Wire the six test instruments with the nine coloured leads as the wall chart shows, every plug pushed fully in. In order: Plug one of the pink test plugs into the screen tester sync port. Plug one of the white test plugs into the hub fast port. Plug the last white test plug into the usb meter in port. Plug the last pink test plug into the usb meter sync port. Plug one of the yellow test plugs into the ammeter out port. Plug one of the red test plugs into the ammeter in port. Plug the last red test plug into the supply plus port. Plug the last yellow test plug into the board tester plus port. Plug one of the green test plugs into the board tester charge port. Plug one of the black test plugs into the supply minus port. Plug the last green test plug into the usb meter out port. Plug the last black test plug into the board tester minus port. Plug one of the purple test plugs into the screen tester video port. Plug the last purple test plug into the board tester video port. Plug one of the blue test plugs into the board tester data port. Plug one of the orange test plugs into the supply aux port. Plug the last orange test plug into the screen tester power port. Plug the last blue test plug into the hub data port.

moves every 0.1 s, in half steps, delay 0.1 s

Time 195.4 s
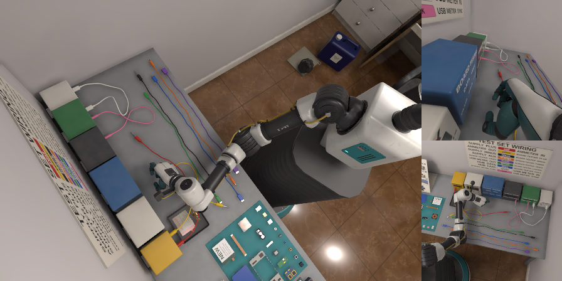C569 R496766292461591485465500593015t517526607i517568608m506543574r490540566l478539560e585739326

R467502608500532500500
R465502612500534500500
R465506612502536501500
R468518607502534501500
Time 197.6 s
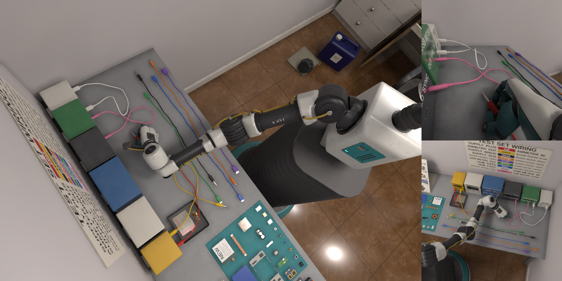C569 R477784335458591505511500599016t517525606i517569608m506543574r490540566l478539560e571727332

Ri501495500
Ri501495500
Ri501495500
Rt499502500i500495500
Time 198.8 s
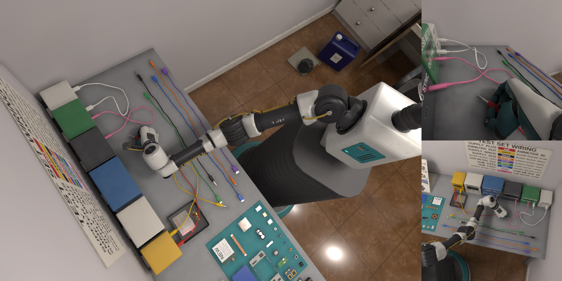C569 R477785335458591505511500599001t518534604i519557607m506544571r490540563l479539557e571727332

Rt501508497i502491495m500500497r500500497l500500498
Rt500503499i501494497m500500497l500500498
Rt500502500i500497499m500500499r500500499l500500499
Rt500500499i500499500m500500502r500500501l500500501
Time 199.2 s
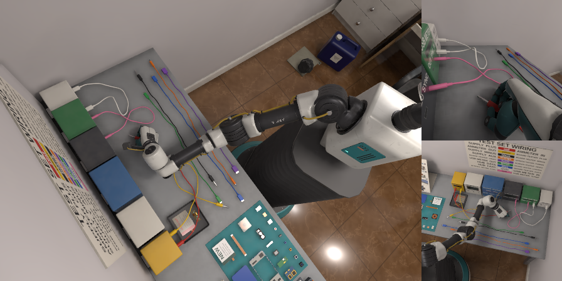C569 R477784335458591505511500599001t518534605i519558607m507544567r490540560l479539554e571727332

R502494501t500498501i500501500m500500502
Rt500496500i500503499
R507494499500504500500r500500501
R515494496500512500500t500498500
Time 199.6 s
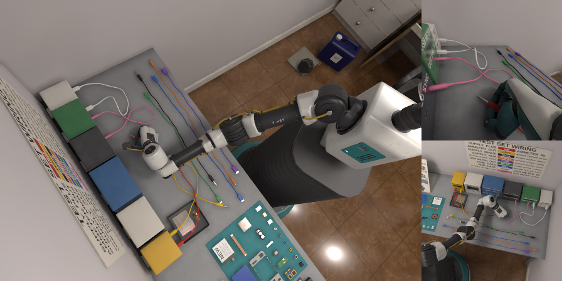C569 R477784335458591505511500599005t518532606i518560607m507544568r490540561l479539554e571727331

R518494495500514500500t500500499i499502500m500500502r500500502l501500501
R513498497t500501500i499502501m500500504l500500502
Rt500500501m500500504r500501503
Ri500501501m500500503r500501503l500500502
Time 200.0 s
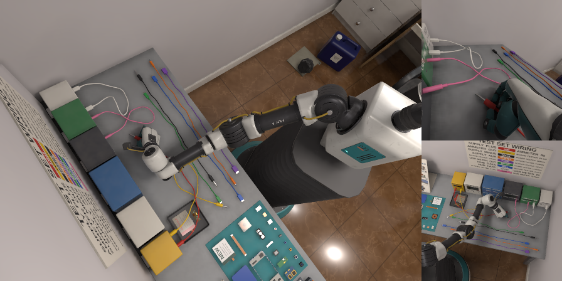C569 R479784335459591508518499598007t518530605i518563607m507544570r490540562l479539556e570727330

R504498502r500500502
Rt500504501i501496501m500500502r500500502l500500503
hold
Ri500495500
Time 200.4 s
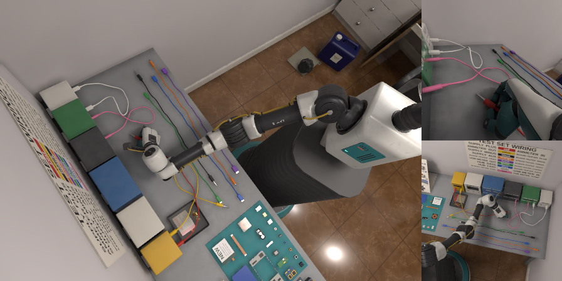C569 R479784335459591508518499598007t518531606i518563608m507543573r491540565l479539558e570727329

Rt499499499i499499499
Rt500505497i501493496m500500499r500500499l501500499
Rt501512493i503488492m500500497r500500497l501500497
Rt502517491i503484491
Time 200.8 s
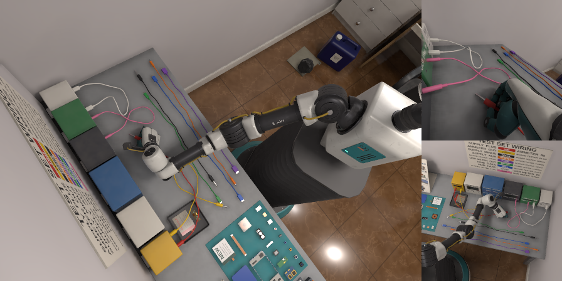C569 R479784335459591508518499598003t518533606i518559607m507543574r491540566l479539559e570727329

Rm500500497r500500497l501500497
Rt502511496i501488494m500500497r499500497l500500498
Rt501507498i500492496m500500497l500500498
Rt501505498i499493496m500500497r500500497l500500498
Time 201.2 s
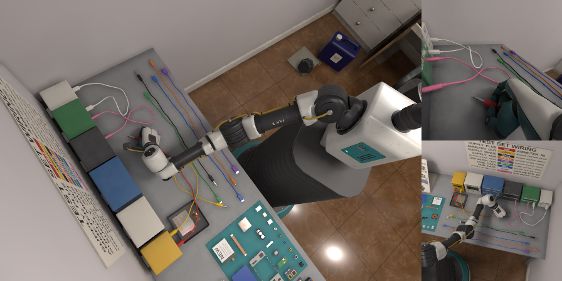C569 R479785335459591508518499598000t518536605i521558607m507544570r490540562l479539556e570727329

Rt501507497i499491495m500500497l500501498
Rt502510495i501489494m500500497r500501497l500501498
Rt502512494i502488493m500500497l500501498
R504492500t502515493i503486492m500500497r500501498l500501498
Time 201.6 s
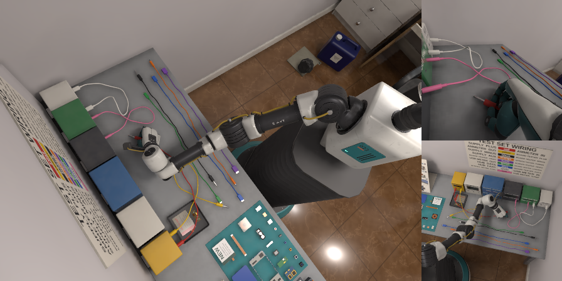C569 R479784335459591508518499598001t518535605i518558607m507544566r490540559l479540553e570727329

R506464492499498502500t502516492i503485491m500501498r500501498
R510430485499496502500t503514493i503486492l500501499
R515404474500490500500t502509496i502490495m500501499r499501499l500501499
R521398466500484500500r499501499
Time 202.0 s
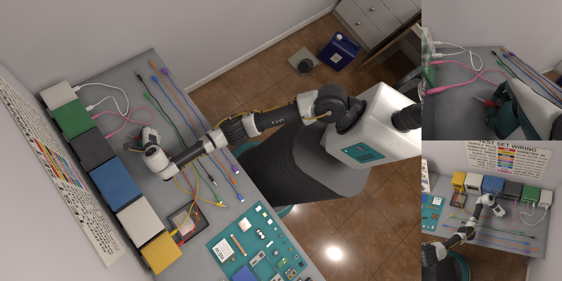C569 R480779333458591507517500599001t517536605i519558607m507544563r490542556l478542551e571728333

R530412448500474500500t502511495i502488493r500502499
R539432434500468500500t502513493i502486491
R545454426500462500500t502515492i503485491r500501500
R546464425500460500500i503484490
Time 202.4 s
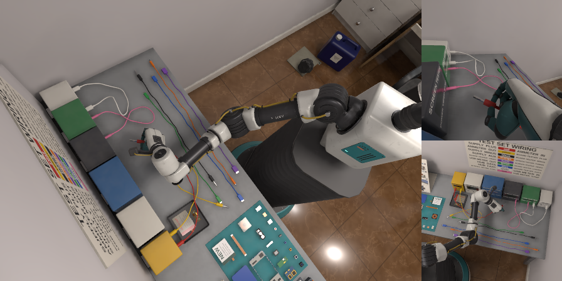C569 R485762323458591501501500600001t518536605i519558607m507545562r490543555l478542551e573730340

R544468424500460500500t503517491i501483489
R544470424500462500500
R547474423500462500500
R550478422500460500500t504513494i502487493
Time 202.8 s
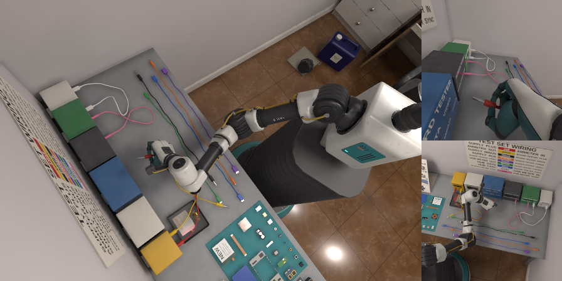C569 R494756308459591489474499597001t517536605i519558607m507545562r490543556l478542551e578735340

R553484419500460500500t503508497i501491496m500501499r500500499
R556492418500460500500t502507498i501492497
R562502415498462499500t502507497i502492496
R564512415498464499500m500499501
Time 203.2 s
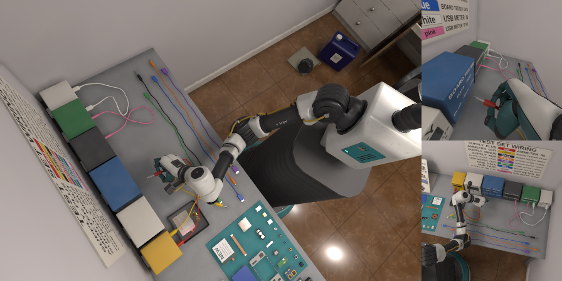C569 R504753291464591479449499586002t518535606i518558608m507546562r490543555l478542550e585740334

R566526416500468500500
R568536420500472500500
R567550432
R565558445500498500500
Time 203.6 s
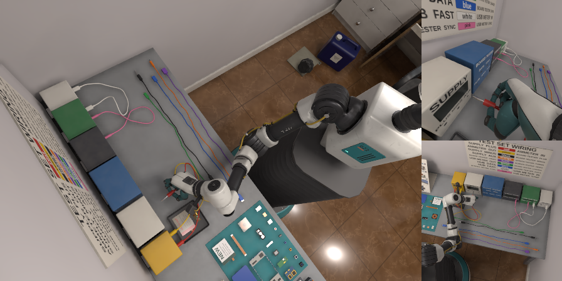C569 R517758274470591472431500572001t519535606i519558608m507545563r490543555l478542550e598747325

R554558462500508500500
R540546477497512501500
R522526491
hold
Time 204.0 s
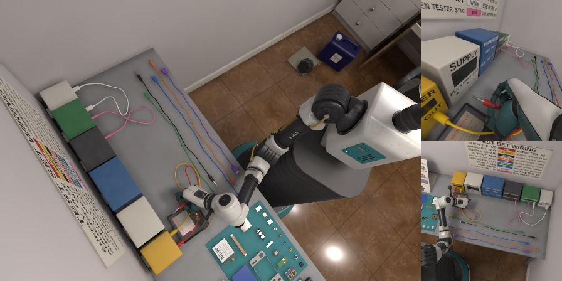C569 R527770265469591472433500574001t519535606i519558608m507545563r490543555l478542550e610750317

hold
hold
hold
R485510486500508500500
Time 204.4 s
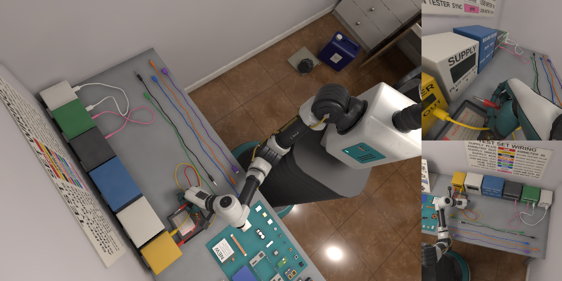C569 R528771265468591472434500575001t519535606i519558608m507545563r490543555l478542550e612750317

R467522473500514500500
R459522466500512500500
R462514473500506500500t502508497i501490494r500500501
R472506480t502510496i502488493
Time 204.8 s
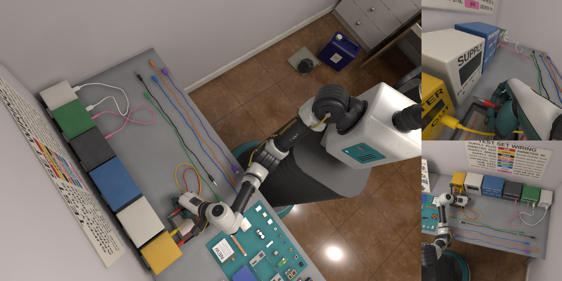C569 R521775260467591474439500579001t519535606i519558608m507545563r490543555l478542550e607747311

R482500487t502512495i502487492
R489496490t502511495
R491494491t502507497i497491494r500500499
R494496495500502500500
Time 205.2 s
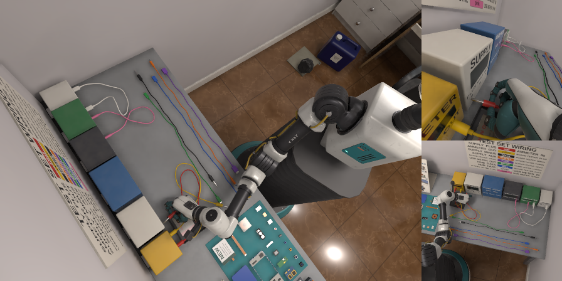C569 R517776257467591474439500579001t518535606i522558608m507545563r490543556l478542551e604744308

R495496496
R496494498t504510496
Rt504512495i502489494
Rt505514494i503488493
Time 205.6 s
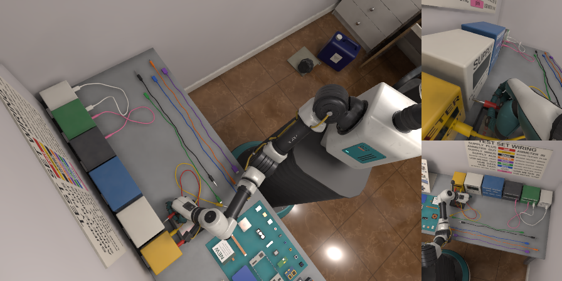C569 R516776257467591475440500580001t517535606i519557607m507545563r490543555l478542550e603743306

Rt505516493i503486492
Rt505517491i503485490
R504496502t505518491i503484490
R515496510
R519496511
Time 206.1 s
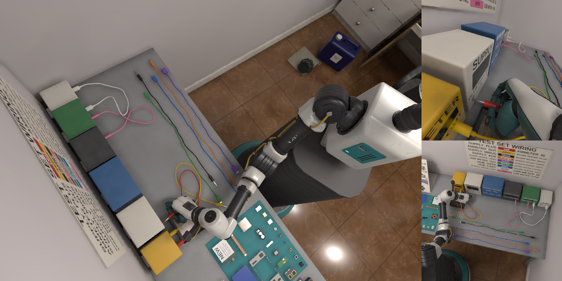C569 R517776257467591474440500580001t517535606i520557607m507545563r490543555l478542550e603743307

Rt504513494i502487492
R507496504t503508497i500491495m500501499
Rt503507497i502493496
hold
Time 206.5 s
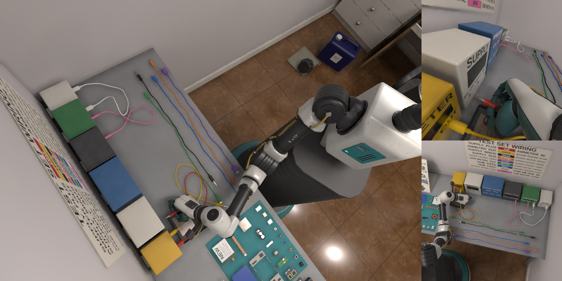C569 R519776258467591475440500580002t520535606i518558608m507545562r490543555l478542550e605745308

Rt501508496
hold
R502496501500498500500
R501496498502494501500
